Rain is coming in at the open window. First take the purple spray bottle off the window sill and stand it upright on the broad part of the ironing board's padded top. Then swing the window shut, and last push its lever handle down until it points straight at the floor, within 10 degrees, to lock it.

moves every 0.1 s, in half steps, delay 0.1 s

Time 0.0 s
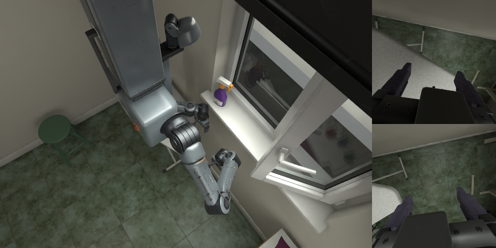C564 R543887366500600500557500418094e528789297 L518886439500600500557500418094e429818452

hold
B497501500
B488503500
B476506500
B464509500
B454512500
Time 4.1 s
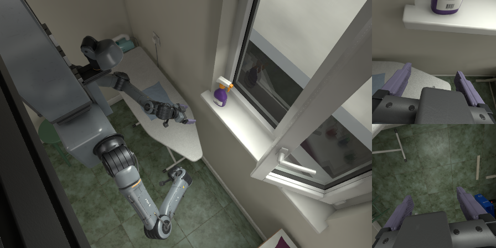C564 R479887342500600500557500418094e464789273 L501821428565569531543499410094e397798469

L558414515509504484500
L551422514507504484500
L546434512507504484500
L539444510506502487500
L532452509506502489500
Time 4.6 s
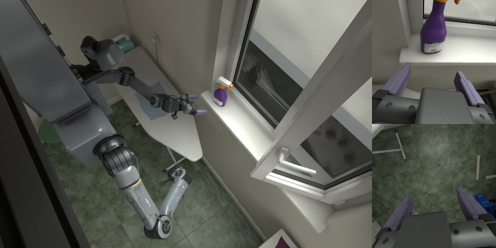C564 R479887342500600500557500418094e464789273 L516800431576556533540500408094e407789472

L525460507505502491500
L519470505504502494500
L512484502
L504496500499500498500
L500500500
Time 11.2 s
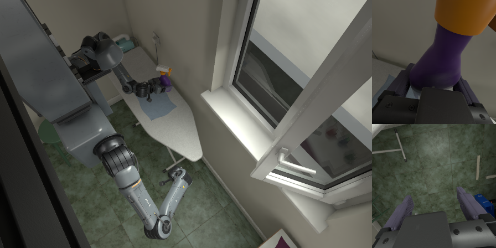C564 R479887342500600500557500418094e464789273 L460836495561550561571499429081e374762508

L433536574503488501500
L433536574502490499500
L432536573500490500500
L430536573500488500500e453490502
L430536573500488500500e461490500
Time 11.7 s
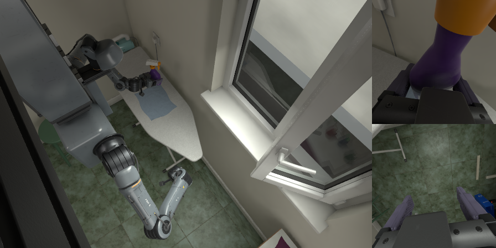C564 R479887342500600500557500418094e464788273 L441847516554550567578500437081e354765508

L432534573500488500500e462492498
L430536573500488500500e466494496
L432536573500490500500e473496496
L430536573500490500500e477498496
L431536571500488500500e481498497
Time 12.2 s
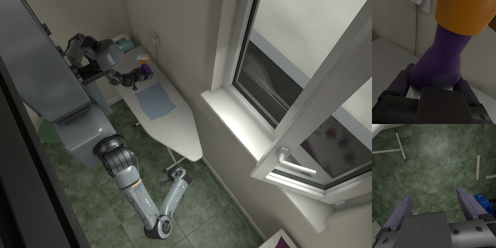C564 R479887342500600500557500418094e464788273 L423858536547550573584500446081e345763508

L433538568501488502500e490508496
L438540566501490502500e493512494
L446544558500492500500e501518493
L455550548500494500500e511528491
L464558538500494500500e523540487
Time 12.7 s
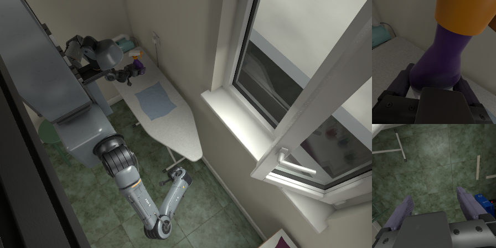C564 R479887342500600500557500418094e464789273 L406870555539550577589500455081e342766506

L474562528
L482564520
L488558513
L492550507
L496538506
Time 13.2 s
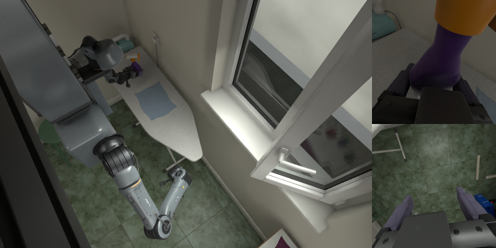C564 R479887342500600500557500418094e464788273 L399887563537550578590499457081e349779500

L497528503
L499514503
hold
hold
hold
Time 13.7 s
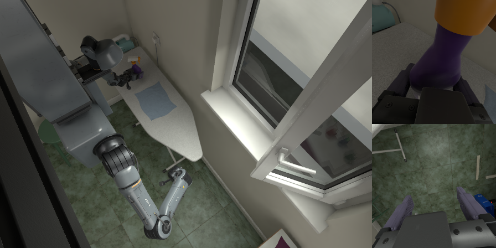C564 R479887342500600500557500418094e464788273 L398894564537550578590500457081e352786496

hold
hold
L501498502
L501496504
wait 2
L500498500
hold
L501500502
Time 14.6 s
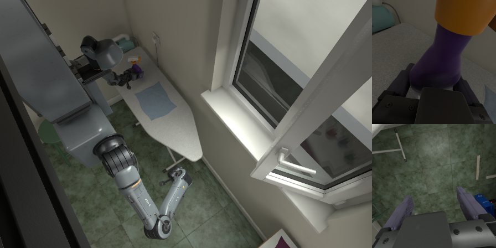C564 R479887342500600500557500418094e463788273 L398894564537550578590500457081e353786496

L501504502
L502508499
L502510499
L500510500
L499508503
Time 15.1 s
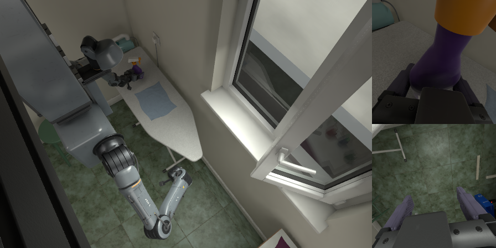C564 R479887342500600500557500418094e464788273 L399897564537550578590500457081e354788494

L499508503
L500508500e511508496
L500508500e511508496
L500498500e496500500
hold
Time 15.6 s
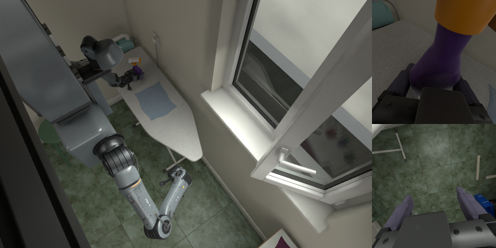C564 R479887342500600500557500418094e464788273 L399898564537550578590500457081e356790492

hold
hold
hold
hold
R509488507501496497500 L501500502500500500512
R519476514501492493500
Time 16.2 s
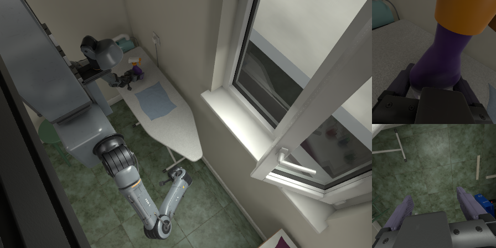C564 R479886342500600500557500418094e463788273 L399898564537550578590500457081e355790492

R527466519503490490500
R530458522504486490495
R537448528506484487500
R544440534507482484491
R552430539508478482500
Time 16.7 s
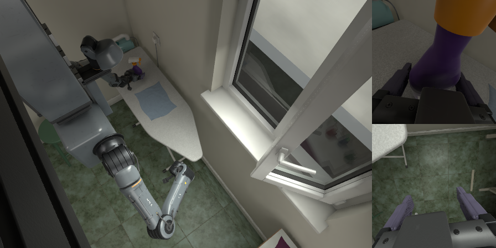C564 R488875349511599505567496426090e467786273 L399898564537550578590500457093e355790492

R557422544509474479497
R559418545509474479500
R560418547509474479496
R561416549509474479500
R558416548508474477497 L499498498
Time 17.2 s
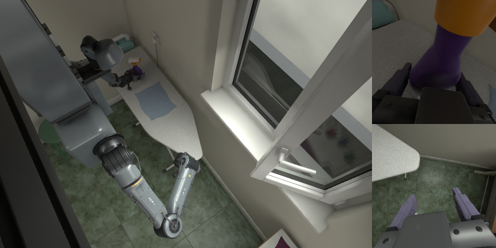C564 R504853361527595517581487443078e475780274 L399898564537550578590500457093e355791492

R560416547508474477500 L496494491
R558416548509474479497 L491488484
R558416548509474479500 L487482473
R558416548509474479496 L483476464
R558414548509474479500 L479470454
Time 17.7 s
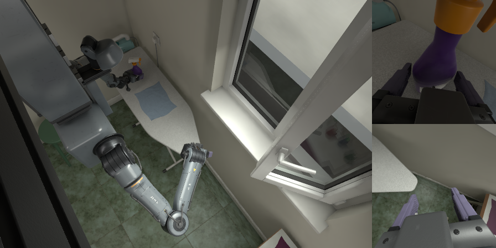C564 R520829374540586533589473464068e482775276 L396895559537550578590500457093e352787495

R558414548508474477497 L478464451
R555416547510474477500 L475456450
R553416546511476478497 L475450448
R549414543508476477500 L474444446e466456518
R544412539507476475500 L477438447
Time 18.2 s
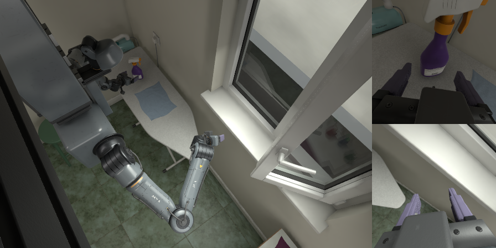C564 R536805386547573550588456482062e488771280 L389883545537551578590500457093e341776500

R535414533509478475500 L479440453
R528414527508478473500 L481448458e461472500
R522412522508478471500 L485460469
R516410517508480471497 L490472480
R510412513508482471497 L496486491
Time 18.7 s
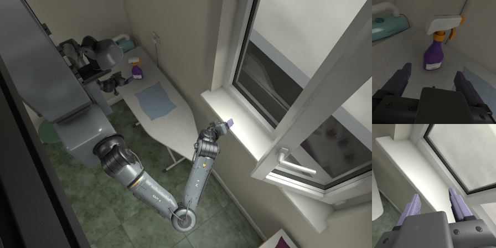C564 R544781394551556565576435497062e491768281 L384869534537551578590500457093e332767502

R504412509507482469497 L499496498
R500412506509482468500
R500412506509482468500
R499412507507482469500
R498410505507482469500
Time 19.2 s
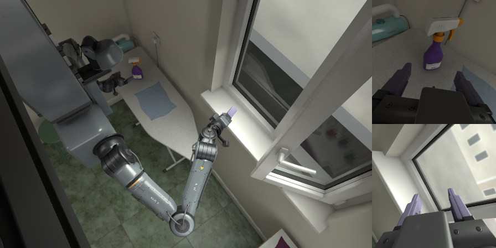C564 R545756396552536577553416503059e490762277 L384868533537550578590500457093e331766502

R498410505509482468500
R498412505508482467500
R496412506509482468500
R496414506508484471500
R498422505506486472500
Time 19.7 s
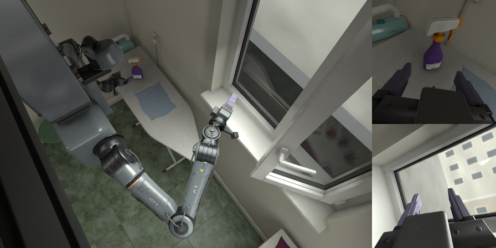C564 R544732398546515588525403504059e491759275 L384868533537550578590500457093e331766502

R497430503507486474500
R497442503507488480500
R499452503504490483500
R496460501503492486500
R498470501503494490500
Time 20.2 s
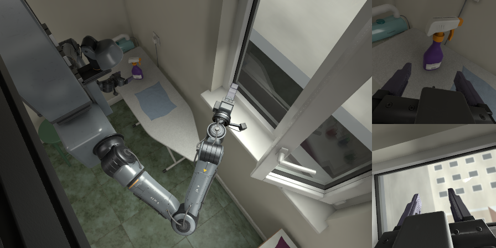C564 R543715399538503593504400501059e494757278 L384868533537550578590500457093e331766502

R498484501502496495500
hold
R500500500
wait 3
L499500498
hold
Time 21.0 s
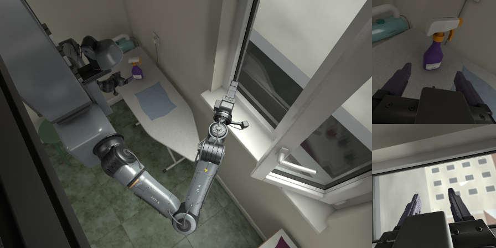C564 R543712399535500594500400500059e494756279 L384868533537550578590500457093e331766502

L499500498
hold
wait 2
B497495500
B491486500
B485475500
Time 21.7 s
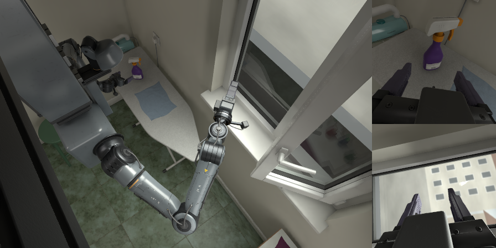C564 R543712398535500594500400500059e494756278 L384868533537550578590500457093e331766501

B480466500
B475459500
B471453500
B469448500
B467446500
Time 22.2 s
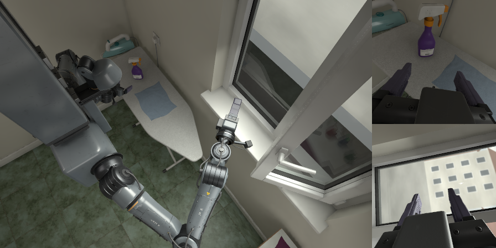C564 R544712375535500594500400500059e496756255 L385868510537550578590500457093e332766479

B467445500
B468447500
B470450500
B473455500
B477462500
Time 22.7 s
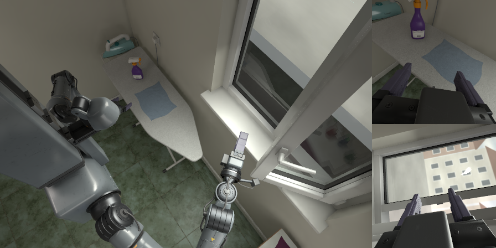C564 R547712341535500594500400500059e498756221 L387868475537550578590500457093e334766444

B482470500
B487480500
B493490500
B499494500
B503487500
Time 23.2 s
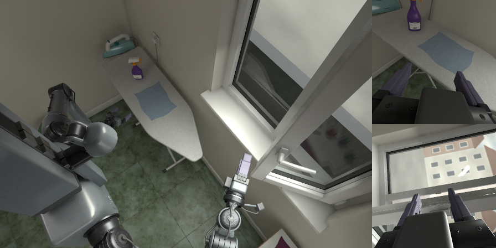C564 R548712323535500594500400500059e499756203 L388868457537550578590500457093e335766427

B504474500
B505461500
B507450500
B508443500
B508441500
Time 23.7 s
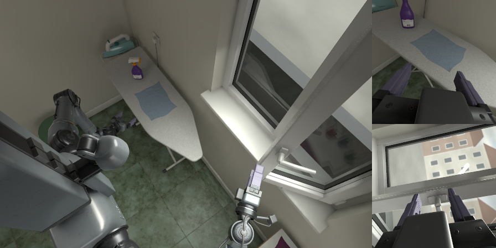C564 R559712312535500594500400500059e510756192 L399868446537550578590500457093e346766415

B508442499
L498500501 B508446499
B507454500
B505465500
B503478500
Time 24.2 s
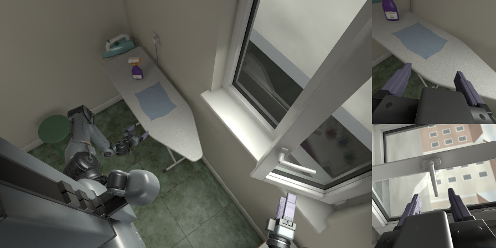C564 R580712289535500593500400500059e531756169 L421868423538550578590499457093e368766393

B501491500
hold
hold
hold
hold
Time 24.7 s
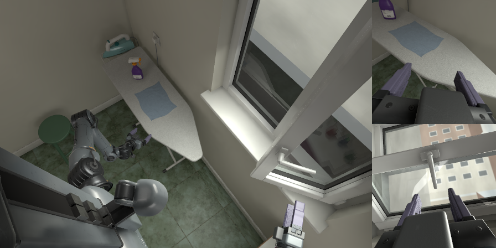C564 R584712285535500593500400500059e535756165 L424868419537550578590500457093e371766388

hold
R506500515
R513500532500500500494
R519500548
R525502561500500500488
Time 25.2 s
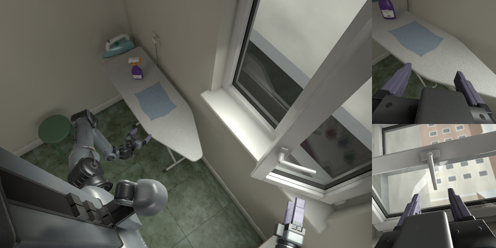C564 R585712288535500594500400500059e537757168 L424868419537550578590500457093e371766389

R526502571
R526500576500500500481
R525500574
R525500568500500500478
R521500556
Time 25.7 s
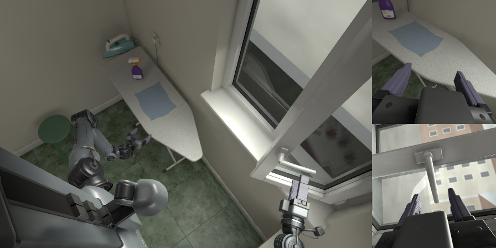C564 R593712307535500594500400500059e546760189 L424868419537550578590500457093e371766388

R517500547500502500488
R513500533
R509500522
R504500511
hold
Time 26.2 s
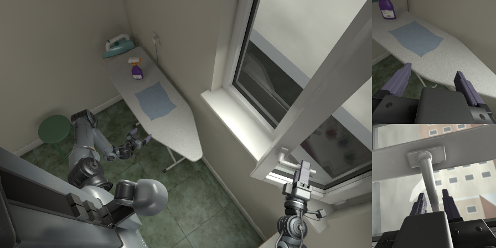C564 R597712319536500593500400500036e549759200 L424868419537550578590500457093e371766388

hold
R499500498500500500464
hold
hold
hold
hold
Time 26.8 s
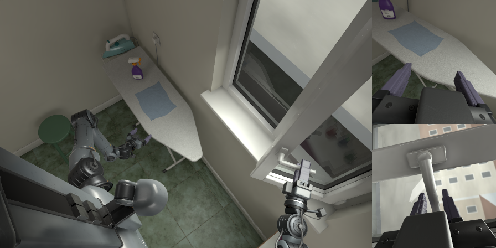C564 R597712319536500593500400500028e549759201 L424868419537550578590500457093e371766388

hold
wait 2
R502500506500502500500
R507500517500506500500
R512500530500512500500
R518500538500518500500
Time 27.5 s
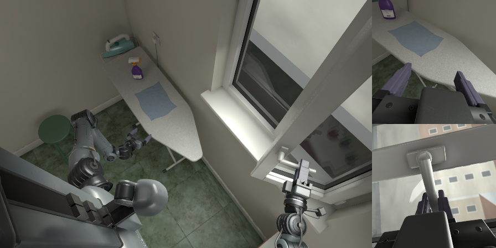C564 R598712321538500593500400500020e550759202 L424868419537550578590500457093e371766388

R523500547500520500500
R529500555500524500500
R535500561500528500500
R540500562500530500500
R543500558500530500500
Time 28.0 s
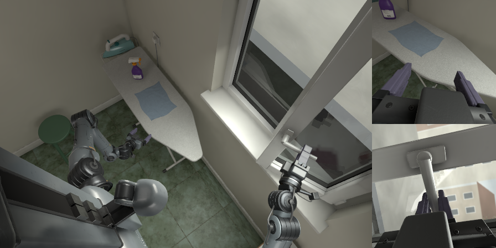C564 R604712335557500582500400500020e551759217 L424868419537550578590500457093e371766388

R545500553501528502500
R543500547500526500500
R539500538502522499500
R531500529502518499500
R523500521500514500500
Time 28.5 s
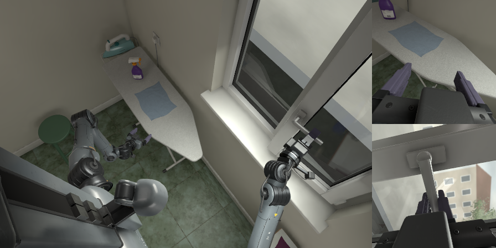C564 R615712349576500565500400500019e549753236 L424868419537550578590500457093e372766388

R516500513500508500500
hold
R502500499
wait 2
R503500501
R505500502
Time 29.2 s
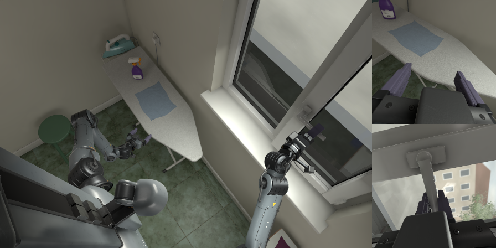C564 R619712352580500560500400500019e548750241 L424868419537550578590500457093e371766388

R509500505
R510500504
R510500504
R512500504
R512500504
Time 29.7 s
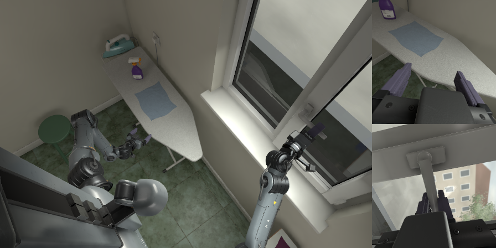C564 R620712354580500560500400500019e548749243 L424868419537550578590500457093e371766388

R512500502
R512500502
R514500503
R500498500
R503500497
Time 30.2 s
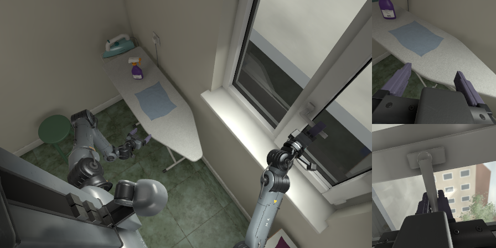C564 R621712355580500560500400500019e548748244 L424868419537550578590500457093e371766388

hold
hold
R504500500
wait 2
R508504499504500505500
R509510501510500509500
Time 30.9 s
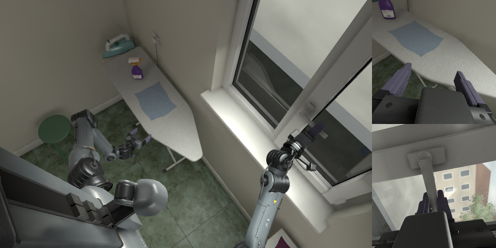C564 R620712354580500560500400500017e548748243 L424868419537550578590500457093e371766388

R510518503521500515500
R509528505529502523500
R507538506532502526500
R506540509535500527500
R504540511533500528500
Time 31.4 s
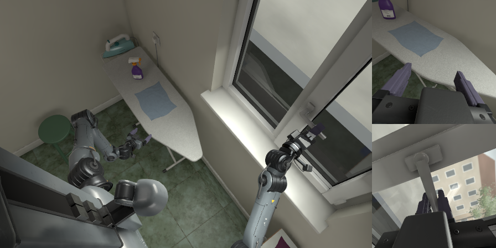C564 R620714355580498560511402483019e546753245 L424868419537550578590500457093e372766388

R503540512532500526500
R502538514532500526500
R500538517532500526500
R499536520532498526500
R497536520532498526500
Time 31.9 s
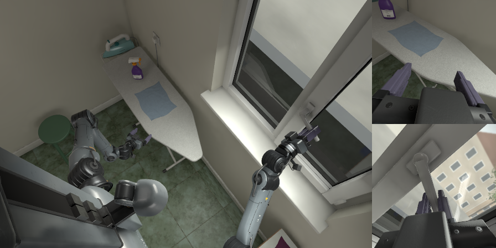C564 R619721356581497559529415455019e542761249 L424868419537550578590500457093e372766388

R496534523532498526500
R494532524529498525500
R493530526529498525500
R490530528532498526500
R489526530532498526500
